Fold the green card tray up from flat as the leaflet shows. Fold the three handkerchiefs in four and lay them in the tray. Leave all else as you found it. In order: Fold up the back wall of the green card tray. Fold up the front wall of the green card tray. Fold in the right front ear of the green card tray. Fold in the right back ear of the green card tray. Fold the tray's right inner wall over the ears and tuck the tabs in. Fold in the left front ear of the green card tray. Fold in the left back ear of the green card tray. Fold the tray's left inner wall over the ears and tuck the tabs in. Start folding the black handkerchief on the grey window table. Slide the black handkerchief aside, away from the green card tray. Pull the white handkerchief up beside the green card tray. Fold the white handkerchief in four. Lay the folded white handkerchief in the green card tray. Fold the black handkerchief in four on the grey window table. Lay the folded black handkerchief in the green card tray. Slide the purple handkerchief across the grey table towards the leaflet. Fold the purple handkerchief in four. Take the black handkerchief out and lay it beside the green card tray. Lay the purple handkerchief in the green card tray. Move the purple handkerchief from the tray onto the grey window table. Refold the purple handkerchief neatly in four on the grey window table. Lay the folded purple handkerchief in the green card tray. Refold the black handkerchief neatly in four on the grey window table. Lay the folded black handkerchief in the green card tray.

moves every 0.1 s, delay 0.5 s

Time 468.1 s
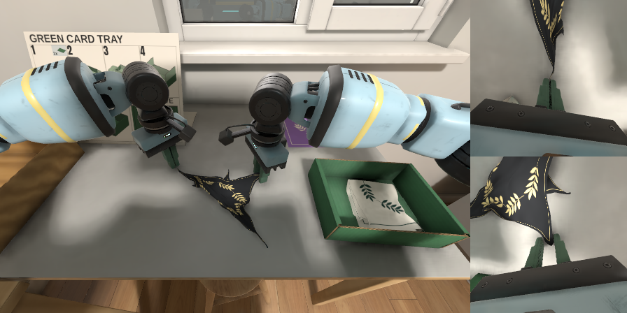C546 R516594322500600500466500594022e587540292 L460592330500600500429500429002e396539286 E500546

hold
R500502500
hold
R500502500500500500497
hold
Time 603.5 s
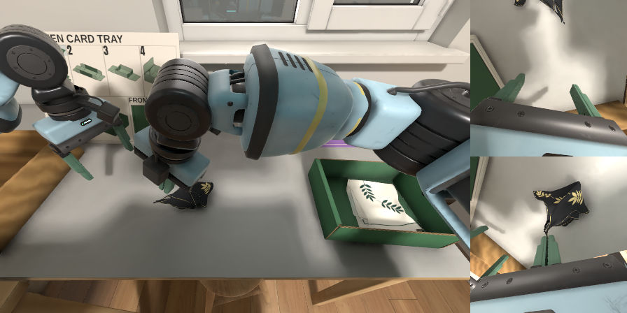C546 R464578302463592508580536452002e561536295 L430577319500600500450500413090e374541269 E500546

R492514500
R494512500
R496510499
hold
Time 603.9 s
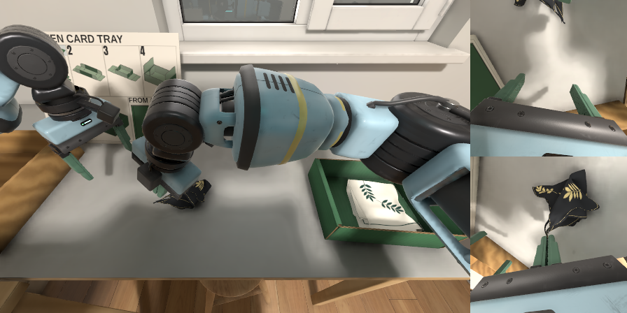C546 R459582303459591508575538446002e558540296 L430577319500600500450500413090e374541269 E500546

hold
hold
hold
hold
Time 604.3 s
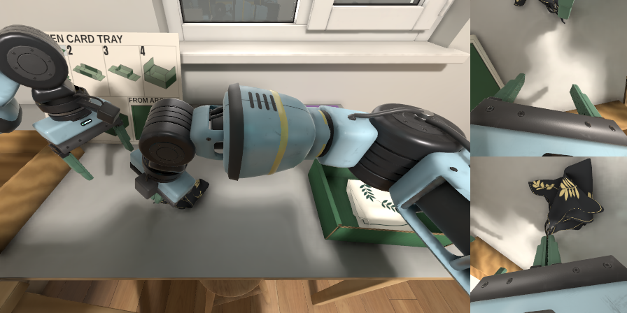C546 R456589303459591508575538446002e555544295 L430577319500600500450500413090e374541269 E500546

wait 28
R499504500
R498507499500500500512
R499506499
hold
hold
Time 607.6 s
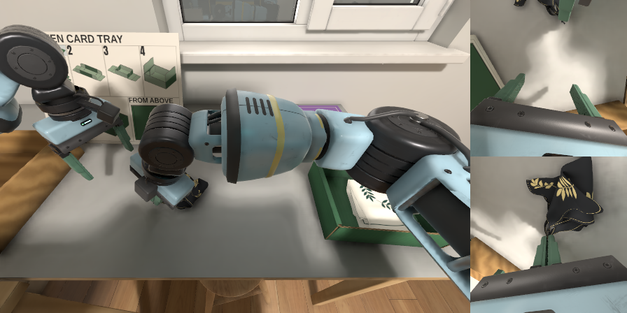C546 R455590303459591509575538446002e554544295 L430577319500600500450500413090e374541269 E500546

hold
hold
R502495500
R504486500499500499506e502489501
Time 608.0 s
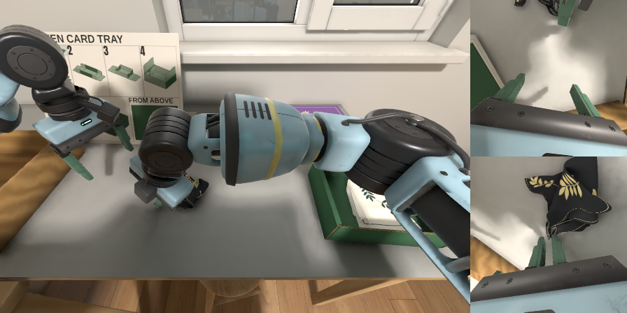C546 R455591303459591509575539446013e554545295 L430577319500600500450500413090e374541269 E500546

R508477499499500498500e505483501
R514472498499499496510e507481500
R520472496498497493500e508479499
R526476495497496490510
R530481496497496489500
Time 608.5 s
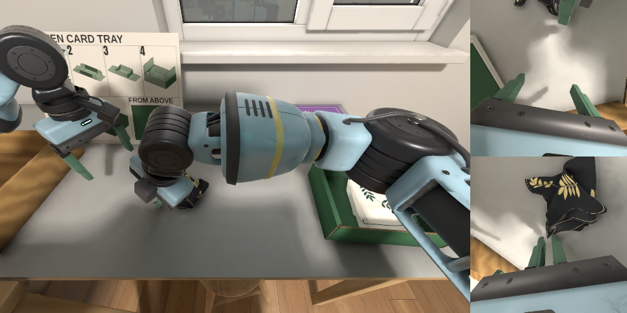C546 R455591303459591509575538446014e554545295 L430577319500600500450500413090e374541269 E500546

R532484496497496489506
R535489496498495490500
R536492498500494493506
R538496499500494494500
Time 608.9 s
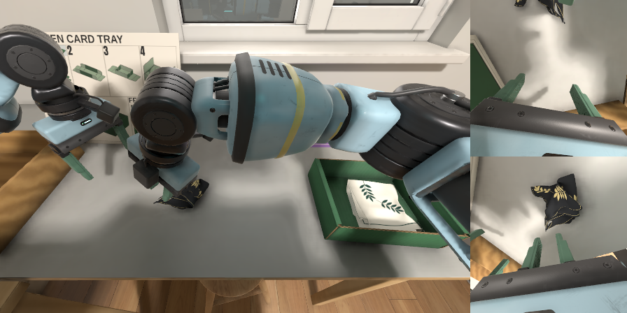C546 R462579301466594505579531447036e557537295 L430577319500600500450500413090e374541269 E500546

R540499500500494495506e531495497
R540500500501493495500
R539500500501493495503
R532500500501495496500
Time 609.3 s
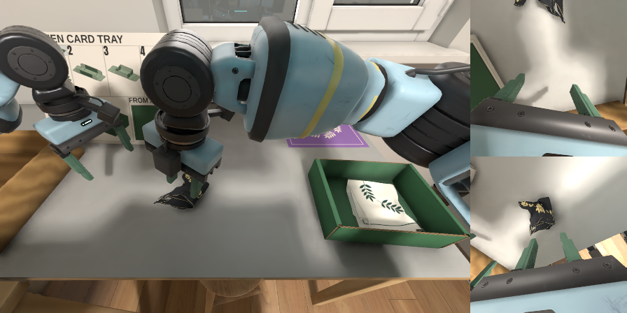C546 R477573299481598501586517453051e562531295 L430577319500600500450500413090e374541269 E500546

R522500501500497497500
R511500500500498498500
hold
hold
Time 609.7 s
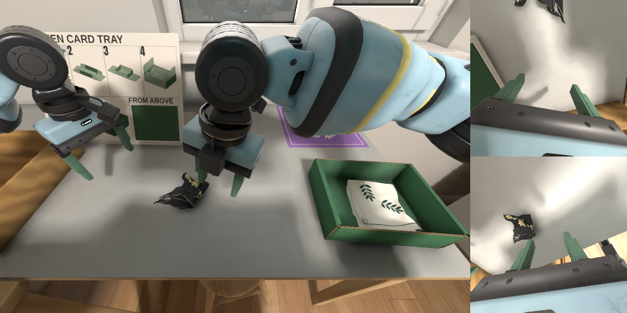C546 R494572299488599500592511462060e575529294 L430577319500600500450500413090e374541269 E500546

hold
R495502501500498499497
R489504501500494499492
R482506500500490498500
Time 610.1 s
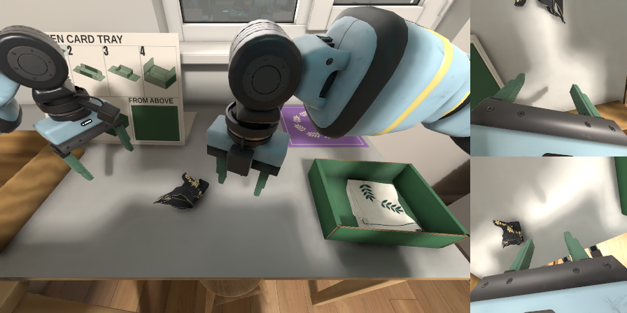C546 R502572299491600500594508466060e583529292 L430577319500600500450500413090e374541269 E500546

R477507500501488497495
R475507501501487497500
R475508501501486497495
R476510501501486497500
R476511501501487497496
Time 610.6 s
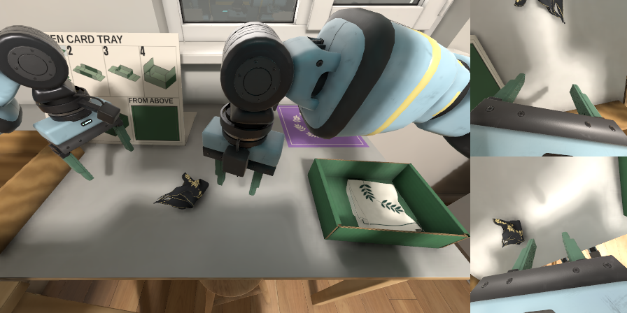C546 R501572299492600500595508468052e580530293 L430577319500600500450500413090e374541269 E500546

R478514501500488498500
R480517501500488499500
R486517501500491500500e485507500
R491515501500494500500e491505500
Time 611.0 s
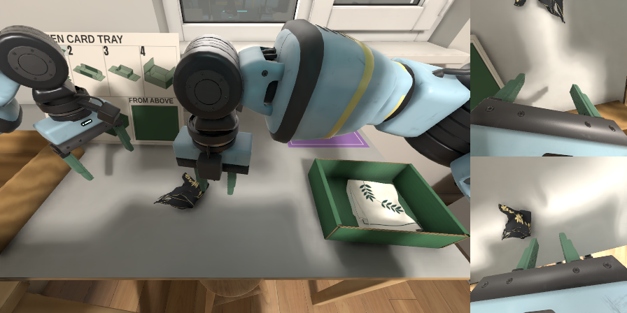C546 R490576300497600500599503489042e568531295 L430577319500600500450500413090e374541269 E500546

R496509501
R499503500501499500497
hold
hold
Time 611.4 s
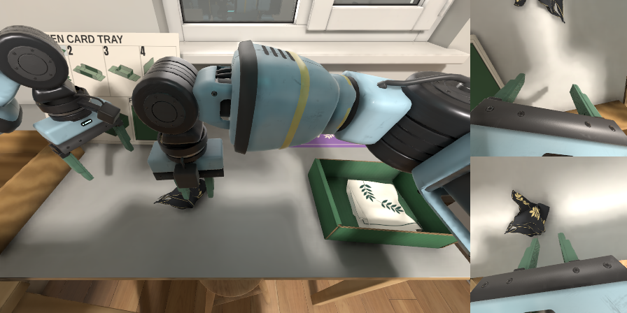C546 R480582300500600500600500508038e556534295 L430577319500600500450500413090e374541269 E500546

hold
hold
hold
hold
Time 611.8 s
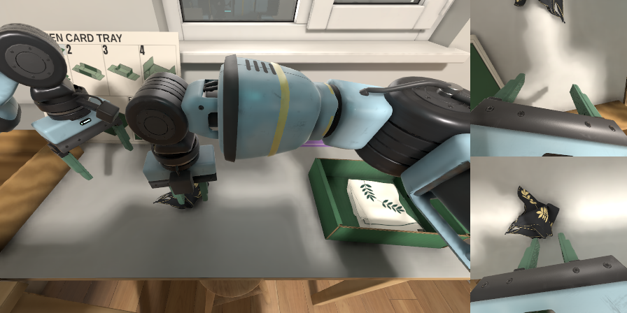C546 R478585300500600500599500514036e554534295 L430576319500600500450500413090e374541269 E500546

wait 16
R500504502
R501509505500500500497
R501511506
R501510506
R501506503
hold
R500500500
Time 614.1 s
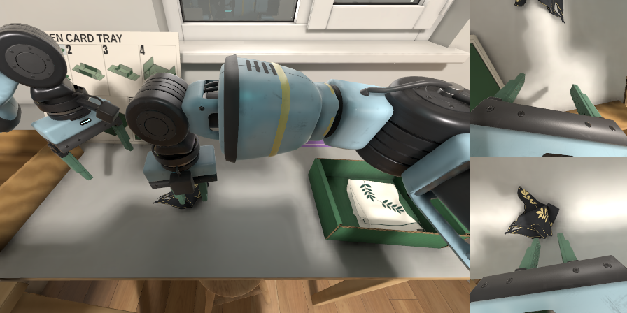C546 R478586301500600501599500514035e554535295 L430576319500600500450500413090e374541269 E500546

hold
hold
R500500500500500500468
hold
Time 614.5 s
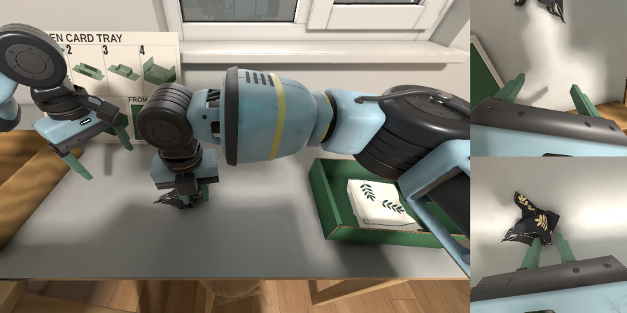C546 R478590303500600500599500514032e555537295 L430576319500600500450500413090e374541269 E500546

hold
hold
hold
hold
hold
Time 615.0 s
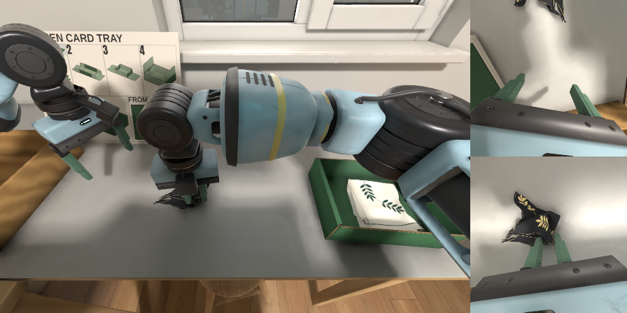C546 R478590303500600501599500514024e555537295 L430576319500600500450500413090e374541269 E500546

hold
R499496501501499501500
R498492503503498502500
R497489506505498503500
R495487510506498504500
R494488513506497505500
R493490515506497504500
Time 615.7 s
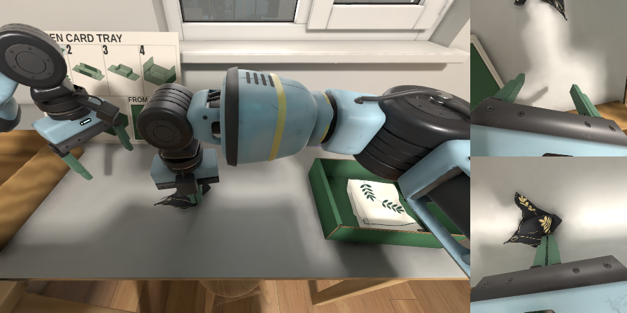C546 R478590303500600501599500514002e555537295 L430576319500600500450500413090e374541269 E500546

R493492516505497504500
R492494516505498503500
R494497513505498503500
R495499510
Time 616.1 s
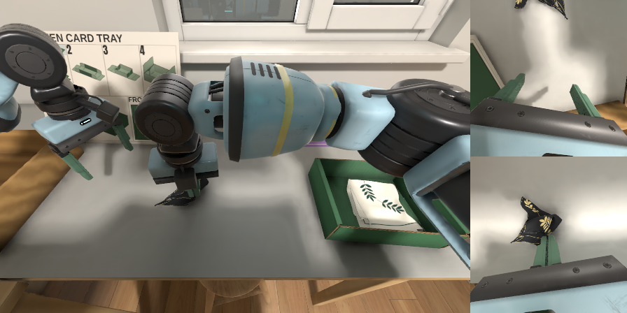C546 R477586305497600506599502516002e556535295 L430576319500600500450500413090e374541269 E500546

R497500505502499501500
Re501495499
R500500500
hold
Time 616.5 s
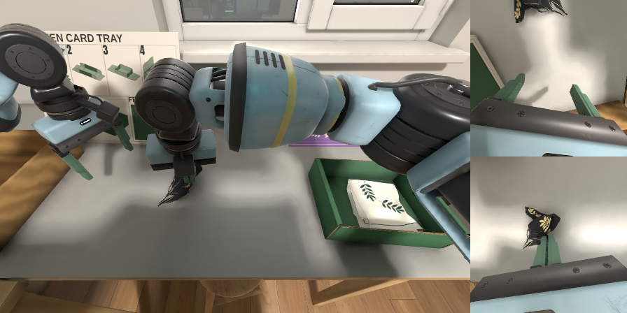C546 R474582311490599514598507521002e556534295 L430576319500600500450500413090e374541269 E500546

hold
hold
hold
hold
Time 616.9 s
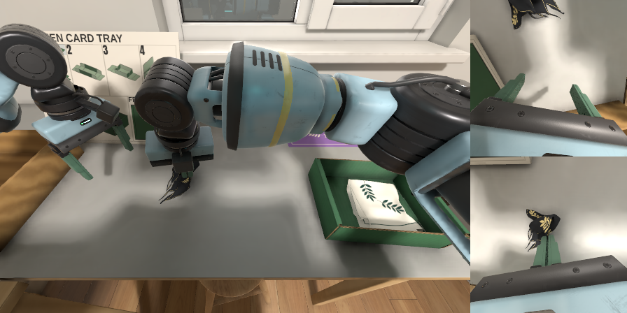C546 R472582315488598518597508523002e555533295 L430577319500600500450500413090e374541269 E500546

hold
hold
hold
hold
hold
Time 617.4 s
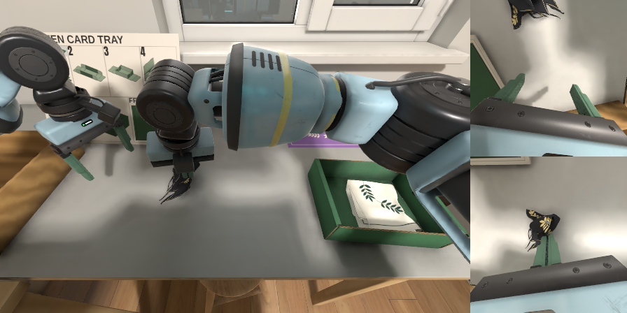C546 R472582315488598518597508523002e555533295 L430577319500600500450500413090e374542269 E500546

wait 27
R500500499499500500500
R502501497498501499500
R503503493498501499500
R505505489497502498500
R507507486495502497500
R507508484495503497500
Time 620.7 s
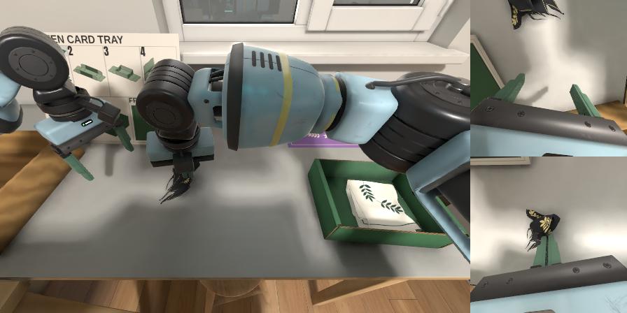C546 R472582315488598518597508523002e555533295 L430577319500600500450500413090e374542269 E500546

R507508485495503496500
R507509485494503496500
R506510485494503496500
R506509486495502497500
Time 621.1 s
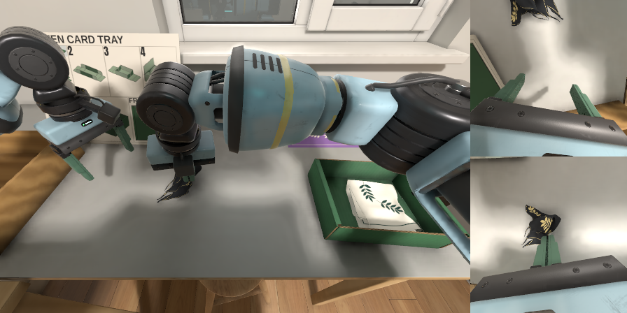C546 R474584312490598515598507520002e556534295 L430577320500600500450500413090e374542269 E500546

R506508486496501498500
R506507488497500498500
R504504492
R502502496
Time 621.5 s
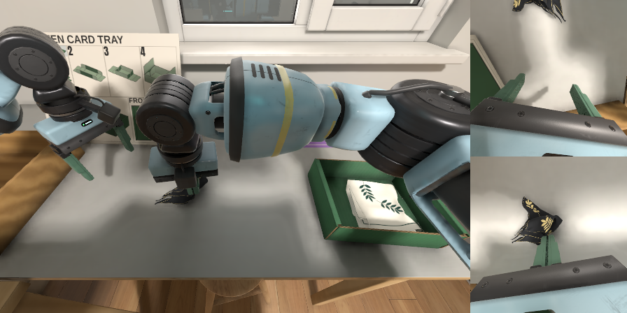C546 R477587306496600507599503516002e556536295 L430577320500600500450500413090e374542269 E500546

R501501498499500500500
R500500500
hold
hold
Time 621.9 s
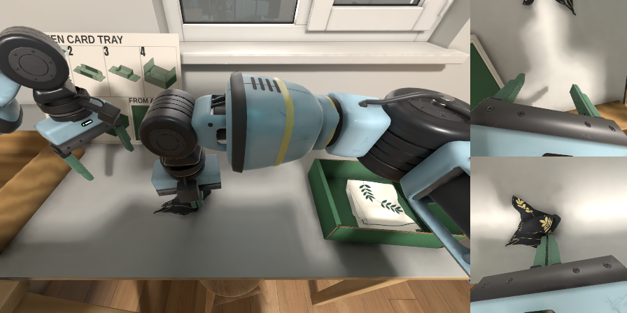C546 R479590300499600502599501514002e556538295 L430577320500600500450500413090e374542269 E500546

hold
R500500500500500500518
hold
hold
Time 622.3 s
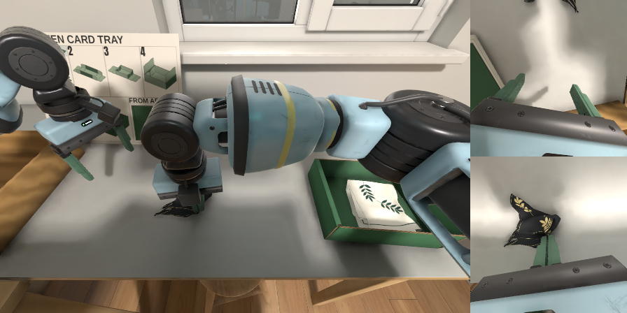C546 R480591299500600500599500514002e557539295 L430577319500600500450500413090e374542269 E500546

hold
hold
hold
R500497497500500500504
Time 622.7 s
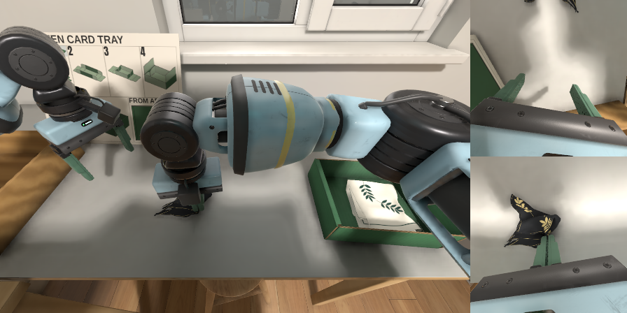C546 R480591299500600500599500514003e557539295 L430577319500600500450500413090e374542269 E500546

R501494495500500500509
R502490494
R503486494500500500504
R504484494e504489500
R504485494e504487499
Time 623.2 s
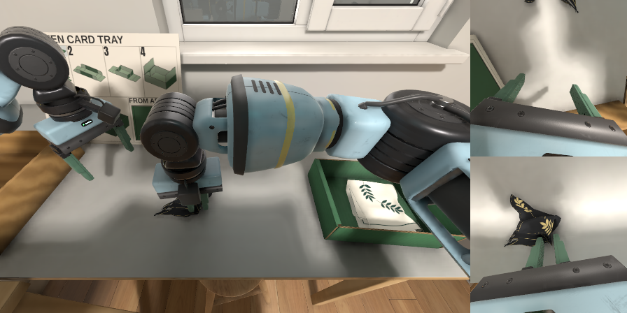C546 R480591299500600500599500514020e557539295 L430577319500600500450500413090e374542269 E500546

R503488496e503490499
R502490498e502493499
R502496500e501499500
Re501499500
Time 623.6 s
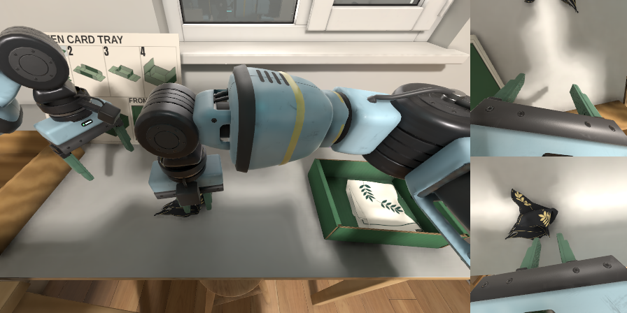C546 R481586296500600500599500514033e557536295 L430577319500600500450500413090e374541269 E500546

hold
hold
R501500501500497501500
R502500502500492503496
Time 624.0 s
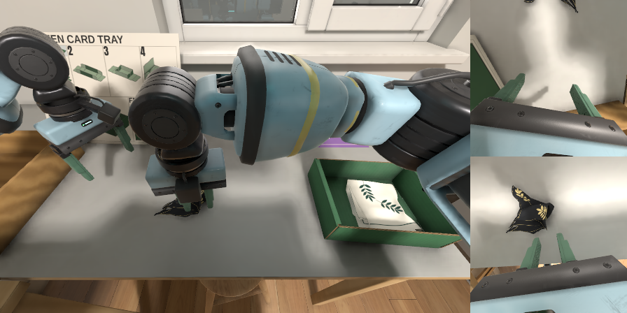C546 R482581294500600500599500514033e559533295 L430577320500600500450500413090e374542269 E500546

R503499504499487505500
R504499505499484506493
R504499506499483506500
R504499506499483506497
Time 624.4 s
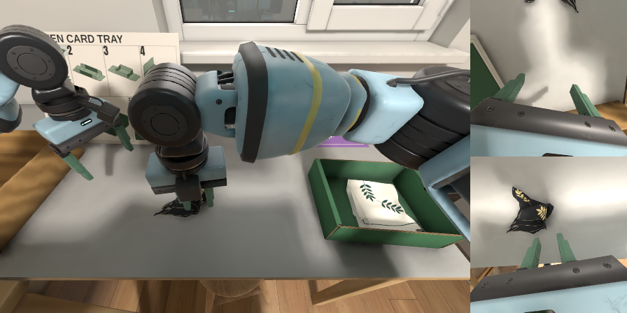C546 R482581295500600500599500515033e559532295 L430577319500600500450500413090e374541269 E500546

R504499506498483506500
R504499505498483506497
R505498505499483506500
R505499505499483506497
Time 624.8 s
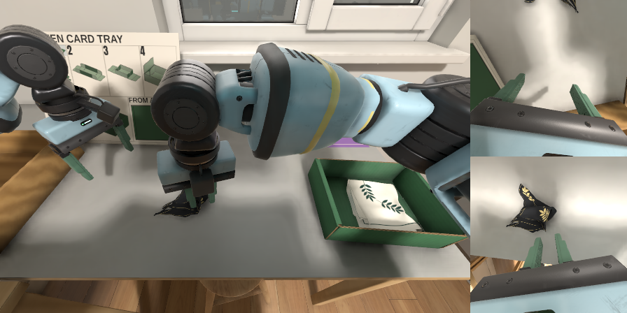C546 R484580296492600498594508534026e563534295 L430577319500600500450500413090e374541269 E500546

R505499505499483506500
R504499505499483506496
R504499505499483506500
R505498505498483506497
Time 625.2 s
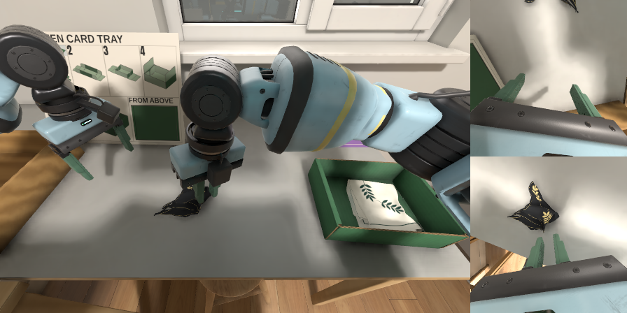C546 R485580299484598493581517557020e569538295 L430577319500600500450500413090e374541269 E500546

R505499504498483506500
R503500504499483506500
R501501504501483507500
R500502504503484508500
